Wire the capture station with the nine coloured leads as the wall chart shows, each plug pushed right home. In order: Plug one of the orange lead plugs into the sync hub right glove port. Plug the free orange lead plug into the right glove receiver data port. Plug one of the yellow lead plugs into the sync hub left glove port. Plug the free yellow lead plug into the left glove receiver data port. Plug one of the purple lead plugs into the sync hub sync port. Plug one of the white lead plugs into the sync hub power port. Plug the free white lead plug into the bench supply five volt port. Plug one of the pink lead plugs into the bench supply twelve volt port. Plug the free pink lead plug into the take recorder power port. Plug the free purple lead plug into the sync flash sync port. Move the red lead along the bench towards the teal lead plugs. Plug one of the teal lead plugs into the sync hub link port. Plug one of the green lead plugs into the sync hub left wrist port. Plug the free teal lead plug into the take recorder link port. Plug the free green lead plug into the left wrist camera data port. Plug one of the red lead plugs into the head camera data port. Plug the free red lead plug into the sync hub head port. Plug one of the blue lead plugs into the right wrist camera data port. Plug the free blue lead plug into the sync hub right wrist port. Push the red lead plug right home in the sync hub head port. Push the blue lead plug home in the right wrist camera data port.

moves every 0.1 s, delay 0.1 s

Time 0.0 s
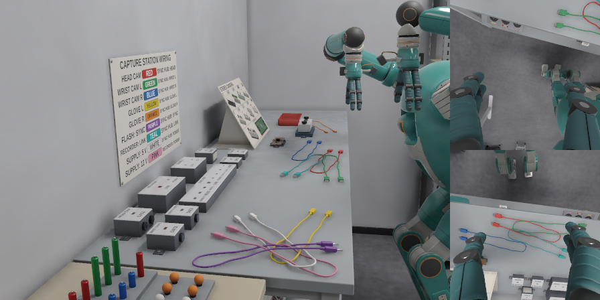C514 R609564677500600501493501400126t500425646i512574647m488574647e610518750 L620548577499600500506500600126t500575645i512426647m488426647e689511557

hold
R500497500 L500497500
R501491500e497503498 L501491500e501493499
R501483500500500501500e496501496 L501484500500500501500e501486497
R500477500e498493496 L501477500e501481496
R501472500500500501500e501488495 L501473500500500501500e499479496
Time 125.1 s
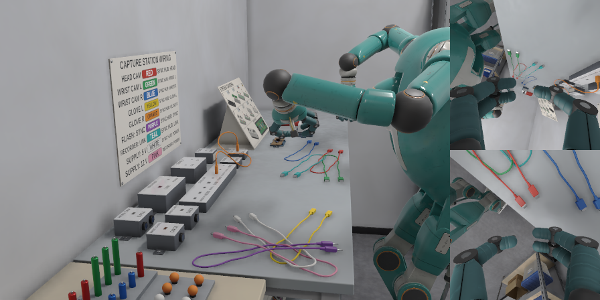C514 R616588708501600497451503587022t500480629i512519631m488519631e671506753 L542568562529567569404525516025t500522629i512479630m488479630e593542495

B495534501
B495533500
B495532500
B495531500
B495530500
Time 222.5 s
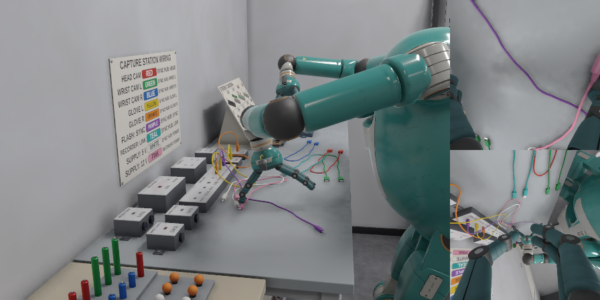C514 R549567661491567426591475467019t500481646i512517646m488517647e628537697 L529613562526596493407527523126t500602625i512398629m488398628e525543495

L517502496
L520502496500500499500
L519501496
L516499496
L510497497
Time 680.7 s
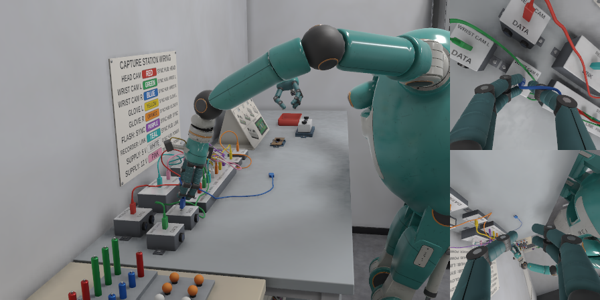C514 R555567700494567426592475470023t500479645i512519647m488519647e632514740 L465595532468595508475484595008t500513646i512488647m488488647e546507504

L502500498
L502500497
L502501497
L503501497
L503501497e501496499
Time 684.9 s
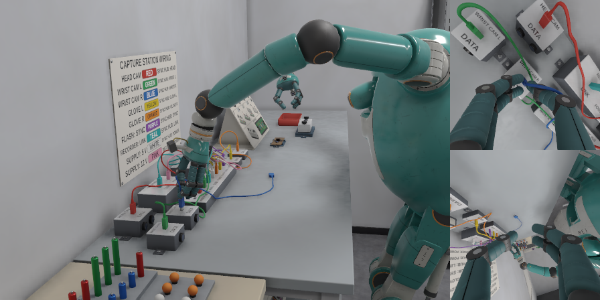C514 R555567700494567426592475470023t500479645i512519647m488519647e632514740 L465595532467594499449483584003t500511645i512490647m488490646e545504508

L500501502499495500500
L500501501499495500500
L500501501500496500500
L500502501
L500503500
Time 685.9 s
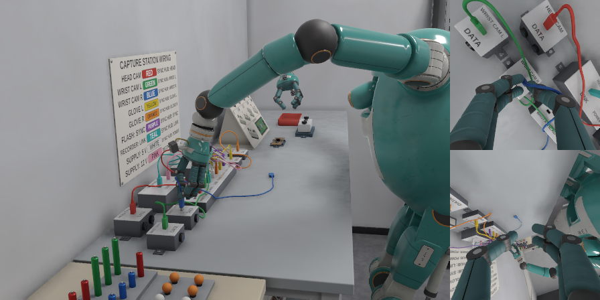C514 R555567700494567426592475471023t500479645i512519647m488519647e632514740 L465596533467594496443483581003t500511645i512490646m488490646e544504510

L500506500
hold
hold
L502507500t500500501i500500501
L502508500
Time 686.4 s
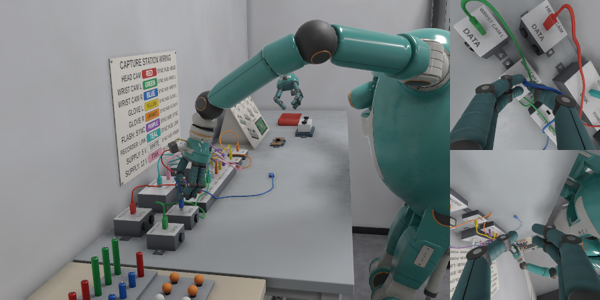C514 R555567700494567426592475471023t500479645i512519647m488519647e632514740 L465596533466594496443483581004t500511646i512491646m488490646e544504510

L502509499
L502510499
Lt500498499
hold
Li500498501
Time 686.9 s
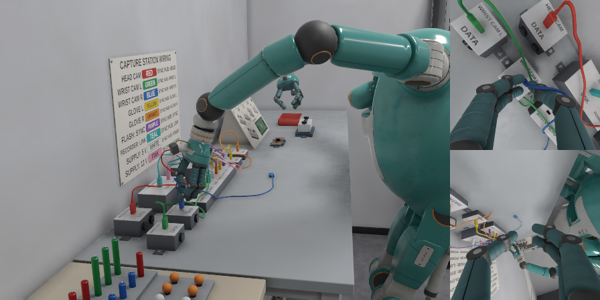C514 R555567700494567426592475470023t500479645i512519647m488519647e632514740 L465597533466594496443483581004t500512646i512491646m488490646e544505510

L502508498t500497499
Li500498502
L502508497t500497499i500498502
L502509496t500496499
Li500497502
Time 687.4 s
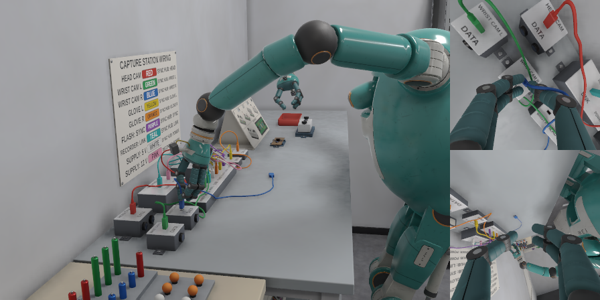C514 R555567700494567426592475471023t500479645i512519647m488519647e632514740 L465597533466594496443483581004t500512646i512491646m488490646e544505510

L502511495
L502512495
hold
L502512496
L502511496t500496500
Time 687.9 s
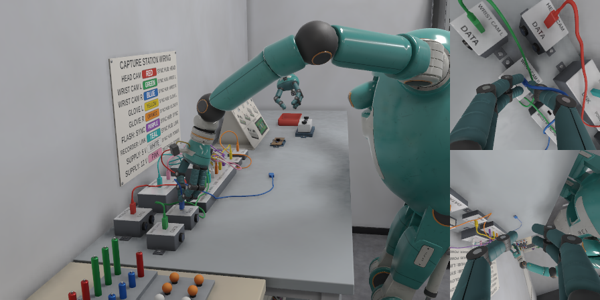C514 R555567700494567426592475471023t500479645i512519647m488519647e632514740 L465598533466594497444482581004t500511645i512490647m488490646e544505510

hold
hold
L502507497t500501500i500495500m500496500
L502506497t500505499i500491499m500494500
L501503498t500506499
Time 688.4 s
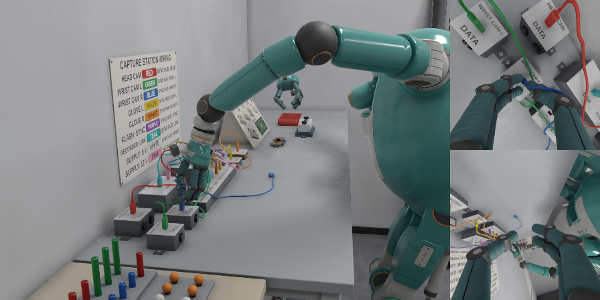C514 R555567700494567426592475470023t500479645i512519647m488519647e632514740 L465598533466594497443483581008t500512645i512486647m488488646e544505510

L500500499t500506500
L499497501i500501500
L499496501t500503501
L500497501t500501501
L500499500
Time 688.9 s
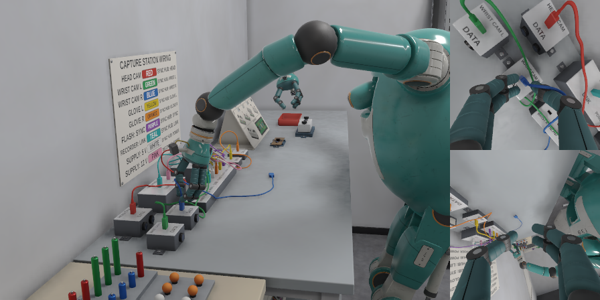C514 R555567700494567426592475470023t500479645i512519647m488519647e632513740 L465596533467594496443484581017t500518645i512483647m488484646e544505510

L503499498500503502500
L507498497500507505500
L511496496499510508500t500499500
L512496496499511509500
L511496497500512510500e515496477
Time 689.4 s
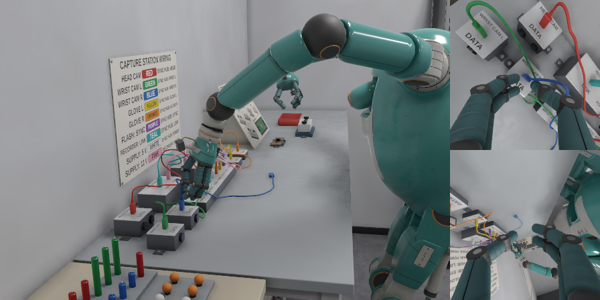C514 R555567700494567426592475471023t500479645i512519647m488519647e632514740 L469594532457590500457480588016t500517646i512484647m488484646e549500503

L509496497500513510500
L508496496499513510500
L508495497499513510500
L508495497500512510500
L507495497500512510500
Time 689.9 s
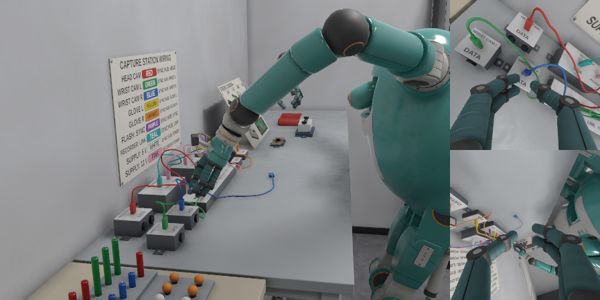C514 R555567700494567426592475471023t500479645i512519647m488519647e632514740 L473591530441580510484476596016t500517646i512484647m488484646e558500492

L507496497499511508500
L506498497499508506500
L502499499500505504500
L501500500
hold
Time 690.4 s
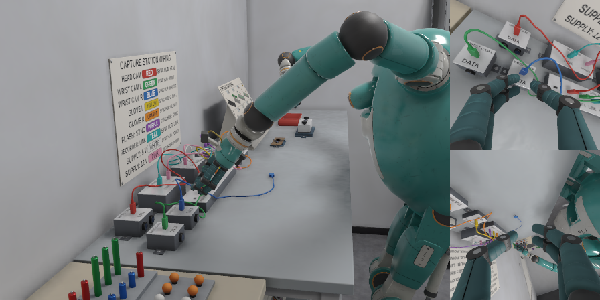C514 R555567700494567426592475470023t500479645i512519647m488519647e632514740 L476589530435574517499476597016t500517646i512484647m488484646e563502486

hold
hold
hold
L499501499
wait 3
L497503501500498496500t500497499i500502499m500501500
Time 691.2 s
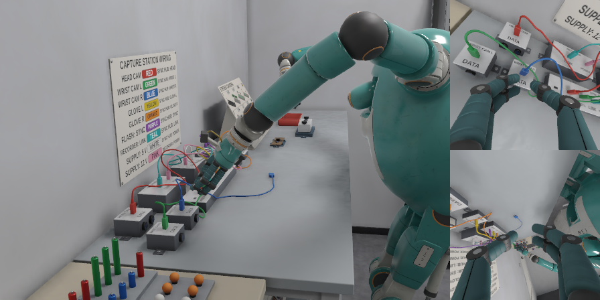C514 R555567700494567426592475470023t500479645i512519647m488519647e632514740 L475590529436575517498476597016t500517646i512484647m488484646e563502486

L493506502500496493500t500489496i500508497m500507498
L489506504500495490500t500497499i500502499m500502499e484497518
L488508504499493487500t500491496i500508497m500508497e482501520
L488508505499493486500t500503502i500499502m500499501e482506520
L488507506500494487500t500497500i500502500m500502500
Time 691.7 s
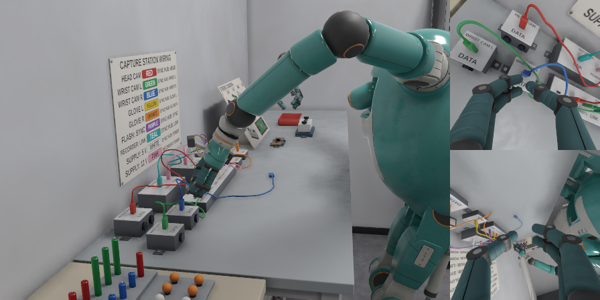C514 R555567700494567426592475470023t500479645i512519647m488519647e632514740 L470593531450586512484477596001t500508643i512490645m488490645e554502496

L490508505501495491500t500490496i500507497m500508497
L492508504501497495500t500504501i500499501m500498501
L493505502t500507503
L495504501
Lt500504502
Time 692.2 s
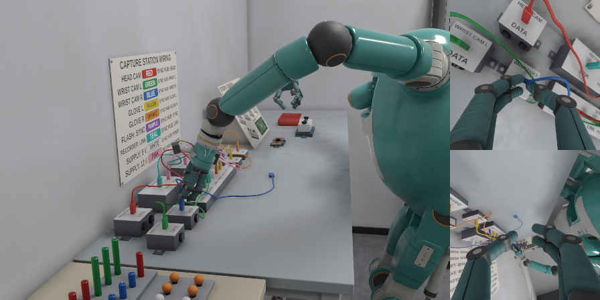C514 R555567700494567426592475471023t500479645i512519647m488519647e632514740 L466597532457590511477478595007t500513645i512489646m488488646e549506501

hold
Li500499500
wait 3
Lt500494499i500505500m500504500
L499500500
Lt500495500i500505500m500504500
Lt500501500i500500499m500504500
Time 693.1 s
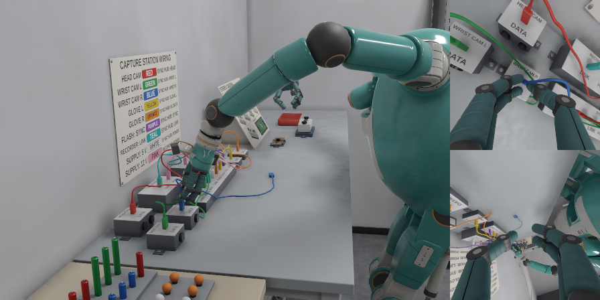C514 R555567700494567426592475470023t500479645i512519647m488519647e632514740 L465597532457590511477478595002t500510645i512490647m488491646e549506501

Lt500501500m500504500
Lm500504500
Li500501500m500505500
Li500500501m500505500
L500501499t500499500i500501500m500500499
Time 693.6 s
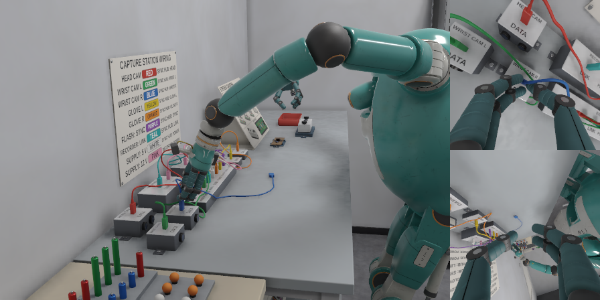C514 R555567700494567426592475470023t500479645i512519647m488519647e632514740 L465597532457590511477478595001t500510646i512489647m488496647e549506501

L500502499t500494497i500505498m500503498
L500503499t500489496i500508497m500506497
L500503499t500486494i500510496m500508497
L500503500m500507497
hold
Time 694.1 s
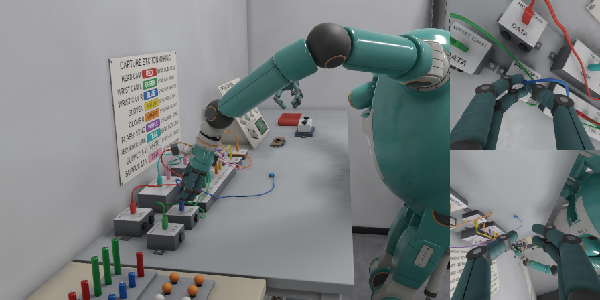C514 R555567700494567426592475471023t500479645i512519647m488519647e632514740 L465597532457590511477478595000t500507645i512489647m488500645e549506501

hold
L501504500t500486492i500513494m500509495
L501505501t500485492i500514494
L502506501m500510495
L502508501
L502509501
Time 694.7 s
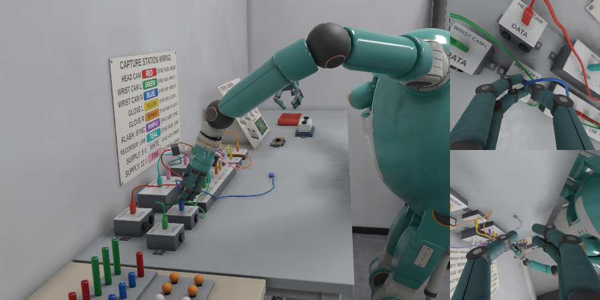C514 R555567700494567426592475471023t500479645i512519647m488519647e632514740 L465597532456589510477478595000t500507644i512489647m488500645e549506501

L502510501
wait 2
L502509501
L502507502
L502506502
L502505502
L502504502
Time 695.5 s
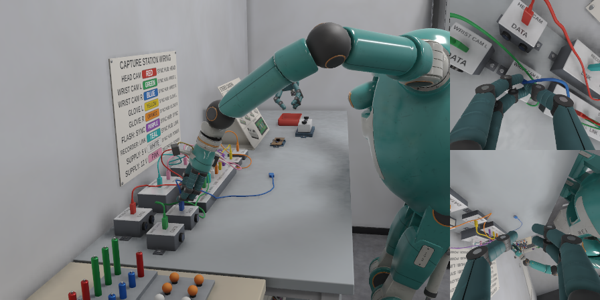C514 R555567700494567426592475470023t500479645i512519647m488519647e632514740 L465597532456589510477478595000t500507644i512489647m488500645e549506501

hold
hold
L502505502
hold
L502505503
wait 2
L502504502t500487493i500513494m500507496
L501501501t500496497i500506497m500498499
L501499500t500506500i500498499m500488501
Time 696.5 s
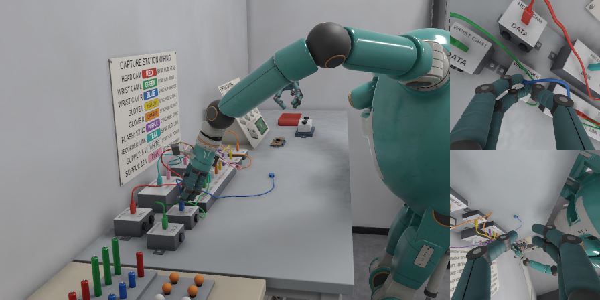C514 R555567700494567426592475470023t500479645i512519647m488519647e632514740 L465597532457590510477478595000t500507644i512489647m488499645e549506501

L500498499t500510501i500495500m500485502
L500497499t500511502i500495500m500487502
L500498499t500506501
L503498498500501502500
L507497497500502504500
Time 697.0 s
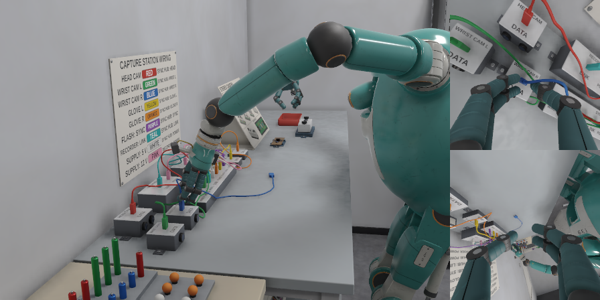C514 R555567700494567426592475470023t500479645i512519647m488519647e632514740 L466596531456589511478478595016t500518645i512484647m488484647e550505500

L512495497500503506500
L514494496500505509500
L515493495500506511500
L515492496500507513500
L513492497500506512500
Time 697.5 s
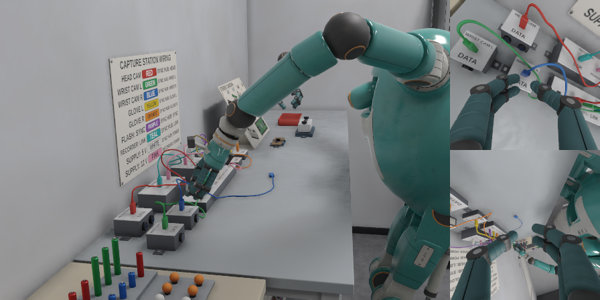C514 R555567700494567426592475471023t500479645i512519647m488519647e632514740 L473592530442580515491476597017t500517645i512484647m488484647e559502490

L510494498500505510500
L505496499500503506500
hold
hold
hold
L503499506502498498500t500504500i500496500m500496500
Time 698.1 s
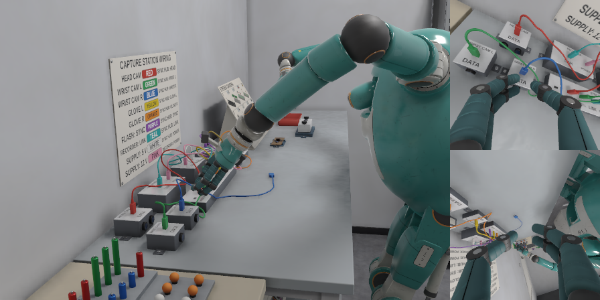C514 R555567700494567426592475470023t500479645i512519647m488519647e632514740 L476590529435574517498476597017t500517645i512484647m488484647e563503485

L508498514504495495500
L515496525506491490500t500503500i500497500
L522495535509487486500
L526493541511485484500
L528493544512484482500
